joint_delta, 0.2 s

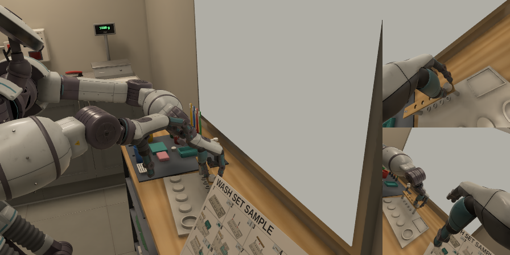R joints 117 102 -83 132 99 -30 -4, 568 -373 349, 39 25 -88, 75 46 47, 119, tips 21 -14 152, 30 130 154, 6 130 155. L joints 103 19 -87 100 39 -86 83, 747 -119 117, 1 0 -100, -100 -2 -1, 2, tips 4 -43 153, 40 -76 155, 9 -55 87. Torso joints 436. Base. Camera 487 -1261 762, 16 92 -36, 98 -19 -5

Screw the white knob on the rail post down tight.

Rt500500500i500500500m500500500 L500500500500500500500512t515509500i486492500m500500499 B500500500
